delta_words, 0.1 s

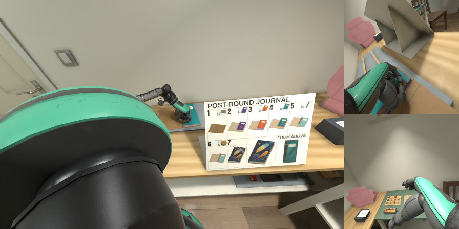R 513 -37 -268, 34 60 73, 94 -24 -24, 96, tips 15 -12 123, 21 106 124, 4 106 125, -13 107 122, -28 104 102. L 29 503 505, 3 99 -15, -94 8 34, 2, tips 15 -34 106, 19 -57 109, 6 -45 64, -10 -43 57, -21 -42 51. Base. Head 58 38. Camera 532, -5 65 76, 100 8 0

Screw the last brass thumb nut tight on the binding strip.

R away 1 tipaway 0 L down 1 away 2 tipaway 0 close 1t501499499i500502499m500500500r500500500l500500500 B500500500 E499500
